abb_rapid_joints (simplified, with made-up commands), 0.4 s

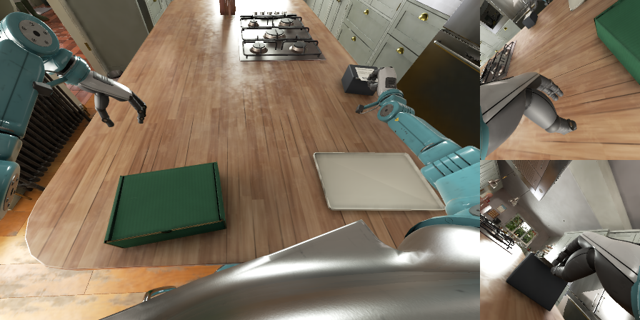R joints 29 57 -17 51 -102 -18 162, 584 -718 1004, 74 -42 -53, 46 -26 85, 0, tips 15 39 124, 22 52 125, 4 53 125. L joints 78 17 -39 53 68 -97 -55, 597 177 1034, -4 20 -98, -17 96 21, 60, tips 15 -9 125, 21 -84 125, 4 -85 126. Torso joints 337. Base. Head -18 55. Camera 126 -22 1382, 55 -18 -82, -31 -95 0
T_ROB_R: MoveAbsJ [28.9,56.9,-17.1,51.0,-101.6,-17.6,162.3], v10, fine, tool0;
T_ROB_R: g_MoveTo 0.0;
T_ROB_R: Set_thumb [15.3,39.3,123.8];
T_ROB_R: Set_index [21.5,51.9,124.7];
T_ROB_R: Set_middle [4.1,52.5,125.4];
T_ROB_L: MoveAbsJ [77.7,16.8,-39.4,53.0,68.0,-97.5,-54.7], v10, fine, tool0;
T_ROB_L: g_MoveTo 59.9;
T_ROB_L: Set_thumb [15.2,-9.4,124.6];
T_ROB_L: Set_index [21.0,-84.1,125.4];
T_ROB_L: Set_middle [3.9,-84.6,125.5];
Set_torso [337.1];
Set_base [0.0,0.0,0.0];
Set_head [-18.1,54.9];

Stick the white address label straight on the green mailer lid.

T_ROB_R: MoveAbsJ [26.4,57.1,-12.5,54.4,-97.4,-15.2,156.3], v50, fine, tool0;
T_ROB_R: Set_thumb [16.1,50.2,120.0];
T_ROB_R: Set_index [20.8,45.8,122.4];
T_ROB_R: Set_middle [4.6,45.7,122.5];
T_ROB_L: MoveAbsJ [77.5,17.0,-39.4,53.4,68.1,-97.6,-54.5], v10, fine, tool0;
T_ROB_L: g_MoveTo 60.3;
T_ROB_L: Set_thumb [15.2,-9.2,124.6];
T_ROB_L: Set_index [21.0,-84.3,125.4];
T_ROB_L: Set_middle [3.9,-84.1,125.6];
Set_base [-0.2,0.1,0.0];
